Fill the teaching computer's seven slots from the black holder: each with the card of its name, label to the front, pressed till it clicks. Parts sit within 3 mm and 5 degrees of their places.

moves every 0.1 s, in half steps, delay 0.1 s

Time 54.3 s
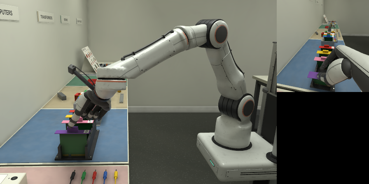C515 R442587463442581506508499600000t521551677i522582679m509562605r486557593l470555585e566505477

R503516503
R503504501
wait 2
Rt500504500i501496500
Rt500506500i501493500
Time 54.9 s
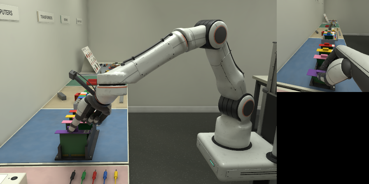C515 R442592463441581505508500600000t521551677i522582679m509562605r486557593l470555585e565506476

Rt500506500i501493500
Rt500505498i501494498
Rt501511496i502489495m500500497r500500497l501501497
Rt501517493i502485493m500500495r500500496l501501496
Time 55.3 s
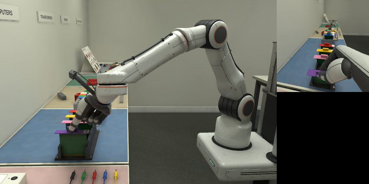C515 R442591463441581505508500600000t521552678i523579680m509562605r486557593l470555585e565506476

R501494504i502485494r500500496
R501478504m500500496r500500496l501501496
R503456503t502515495m500500496r500500496
R503424501m500500496r500501496l500501497
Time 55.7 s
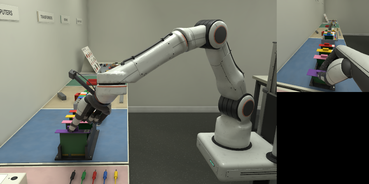C515 R442591463442581505508500600000t521554676i523579678m509562600r486557588l470557580e565506477

R503404501m500500496r499501496l500500497
R503394501m500500496r499501496l500501497
R502394506m500500496r500501496l500501497
R501402525m500500496r500501497l500501497
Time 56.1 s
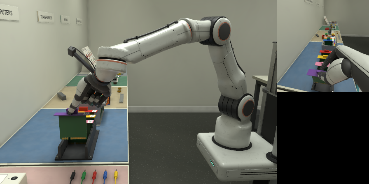C515 R442574463442581505507500600000t521554676i523579678m509563595r486558584l470557576e569503479

R499416549m500501496r500502498
R497446578
R496476598r499502499l500501499
R494492611
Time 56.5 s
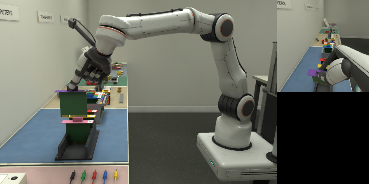C515 R442554470442581504507500600000t521554676i523579678m509564590r486560580l469559573e573500484

R496496610
R498498610
R497498608
R496498610
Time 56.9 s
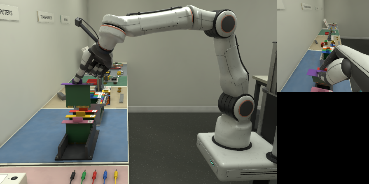C515 R440553497442581504507500600000t521554676i523579678m509564590r485561580l468560572e578496492

R496498610
R496496610
R496498610503502501500
R496498610
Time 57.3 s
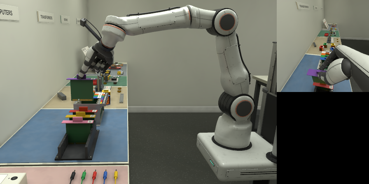C515 R439553521442581504507501600000t521554676i523579678m509564590r485561580l468560572e581495498

R497498608
R496498610
R497500606
R496512598
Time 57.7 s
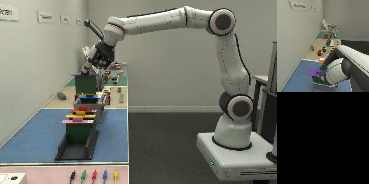C515 R438553545442581504507500600000t521554676i523579678m509564590r485561580l468560572e581495503

R496528587
R498538556
R501534525
R502520506
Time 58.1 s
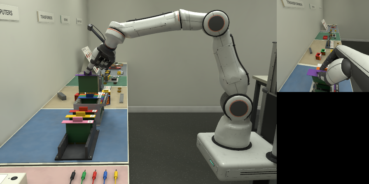C515 R437558563442581504507500600000t521554676i523579678m509564590r485561580l468560572e578496508

hold
R502500499
hold
hold
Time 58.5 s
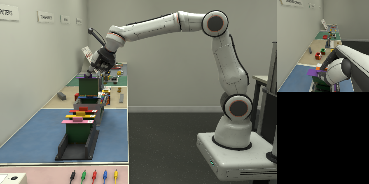C515 R437561564442581505508500600000t521554676i523579678m509564590r485561580l468560572e577496508

R502506499502500499500
R501514497504500499500
R501518497
R502516499
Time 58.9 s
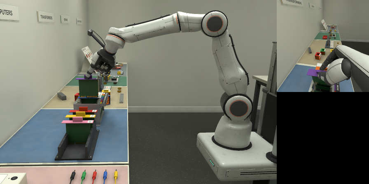C515 R437563564442581506508498600000t521554676i523579678m509564590r485561580l468560572e577496508

R502516499
R502514499
R504508499
hold
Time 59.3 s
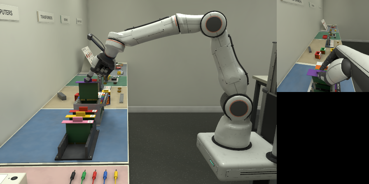C515 R437567564442581506508498600000t521554676i523579678m509564590r485561580l468560572e576497508

hold
hold
R503512501
R503528501
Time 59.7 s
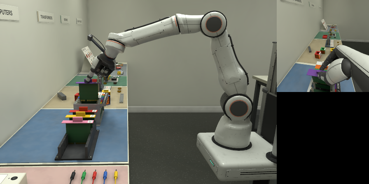C515 R437568564442581506508498600000t521554676i523579678m509564590r485561580l468560572e576497508

R500546500502500499500
R502556499506500500500
R501560497511500500500
R503558497513500501500
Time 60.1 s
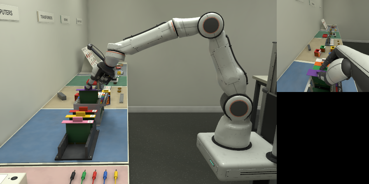C515 R437577564443582508508496600000t522554676i523579678m509564590r485561580l468560572e573498508

R503550497511502500500
R502536499508502499500
R502528499
R503526501
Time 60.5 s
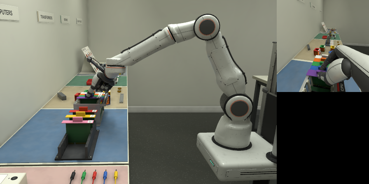C515 R437589563443581515508488599000t522554676i523579678m509564590r485561580l468560572e569500508

R503522501
R501530502
R501540502
R500546504501500497500
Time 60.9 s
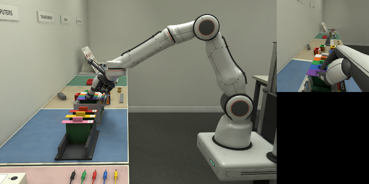C515 R438591563442580515508488599000t523555676i523580679m509564590r485561580l468560572e568500508

R500548504
R498542505
R498528505
R498512505
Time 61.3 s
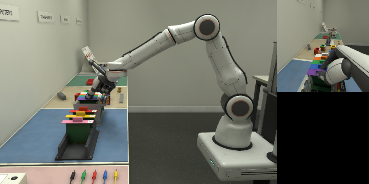C515 R438591563441579514507487599000t525556675i523581679m509564590r485561580l468560572e568500508

R498500505
R500492504
R500492504
hold
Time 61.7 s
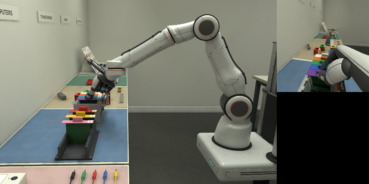C515 R438590563443581515507487599000t523554676i523580678m509564590r485561580l468560572e569500508

hold
Rt500508498i501492498
R501498502t500501500i500501500
R501496502t500499500
Rt501499500i500502500
R501492502t501499500
R501482502
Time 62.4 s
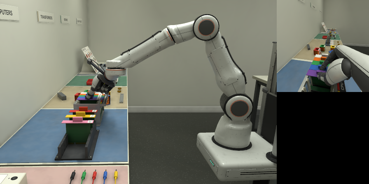C515 R438590563443581515508487599000t522551677i523581679m509564589r485561580l468560572e568500508

R501462497t501500499
R504446488
R506452453496500501500t499500500i500501500m500498504r500499502l501498503
R507468421494500500500m500497506r501495505l500498504
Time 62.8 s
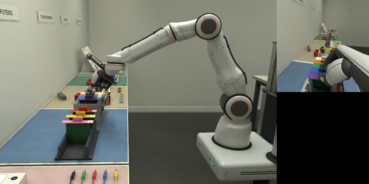C515 R437583562442580515508487599000t523551676i523582679m509564589r485561580l468560572e571498507

R508484401492500501500m500496507r500497508l501497508
R508494395490500502500t499500500m500500509r500499505l501499505
R508502395487498500500r500500503l500500504
R506506402489498500500m500502505r500500503l501500502
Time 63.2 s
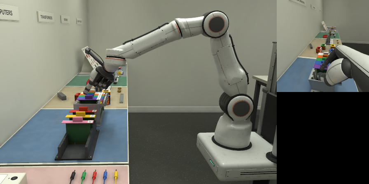C515 R439578542441580511509493599000t522551676i523583679m509560598r486557587l469556580e575497502

R508520412491498499500t500499500m500500503l501500502
R505536428492498501500m500500503r500500503l501500502
R504542458r500500503l500500502
R503542486r500500503l500499502
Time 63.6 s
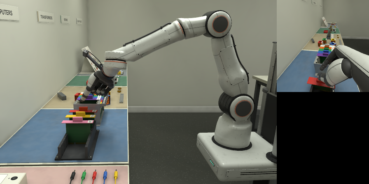C515 R439583523441580506508499600000t521550676i523583679m509561604r486557590l470557582e575497498

R502538499
R501530502l501499501
R503516501r500500501
hold
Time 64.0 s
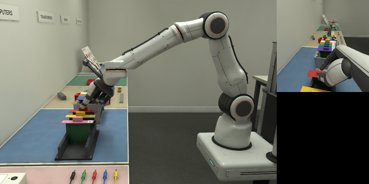C515 R439591521441580505508500600001t521550676i523583679m509562605r486557593l469556584e572498497

hold
hold
Rt500502500i500496499
Rt500504500i500493499
Rt500504500i500494500
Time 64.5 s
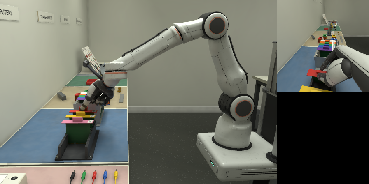C515 R439592521441580504507500600000t521550676i523582678m509562605r486557594l470555585e572498497

Rt500502499i500498499
Rt501508497i501493497m500500497r500501497l500501497
Rt501514495i502488495m500499495r500500496l501500496
R503496501t501515495i502487495r500500496l501501496
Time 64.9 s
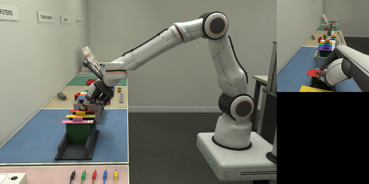C515 R439592521441581504507500600000t521552676i523579678m509562604r486557593l470556584e572498497

R503480501i502486495m500500495r500500496l501501496
R503460501m500500495r500500496
R503432501m500500496r500501496l500501497
R503412501m500500496r500501496l500501497
